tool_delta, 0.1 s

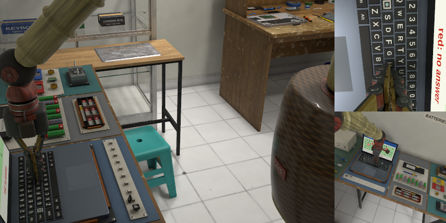R -320 588 775, 0 100 0, -95 0 -32, 0. Base. Camera 628, 0 47 88, 100 -1 0

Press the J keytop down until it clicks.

R501500505500500500501 B500500500
